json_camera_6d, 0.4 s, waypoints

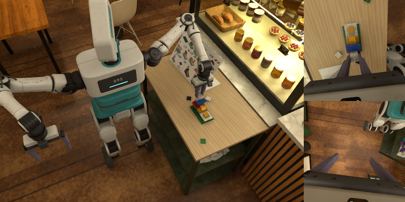R -445 232 1084, 2 60 80, 92 -33 23, 128. L 310 -43 1563, 1 60 80, -91 34 -24, 31. Base. Camera 2146, -2 -60 -80
{"right": {"position": [-0.445, 0.232, 1.084], "rotation": [-0.398, -0.730, 0.556, 0.917, -0.328, 0.226], "gripper": 0.128}, "left": {"position": [0.310, -0.043, 1.563], "rotation": [0.415, 0.726, -0.549, -0.910, 0.339, -0.239], "gripper": 0.031}, "base": [0.000, 0.000, 0.000]}

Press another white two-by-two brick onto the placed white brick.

{"right": {"position": [-0.446, 0.231, 1.084], "rotation": [-0.398, -0.728, 0.558, 0.917, -0.328, 0.227], "gripper": 0.128}, "left": {"position": [0.309, -0.043, 1.566], "rotation": [0.415, 0.724, -0.552, -0.910, 0.339, -0.239], "gripper": 0.000}, "base": [0.002, 0.000, 0.000]}
